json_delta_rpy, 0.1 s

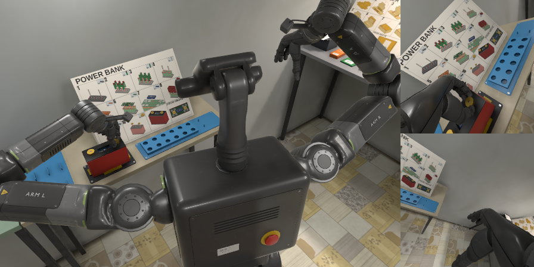R 359 -298 339, 0 0 -100, 100 0 0, 96, tips 15 -12 123, 21 106 124, 4 106 125, -13 107 122, -28 104 102. L 438 283 104, 0 1 -100, -99 17 1, 16, tips 15 -31 124, 24 -63 125, 5 -61 124, -10 -41 57, -22 -42 51. Base. Camera -308 160 761, 71 -18 -67, -26 -96 -2

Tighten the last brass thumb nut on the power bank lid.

{"left": {"position": {"x": 0.8, "y": 0.5, "z": 0.2}, "rotation": {"roll": 0.0, "pitch": 0.0, "yaw": -9.2}, "grip": 0.01}}
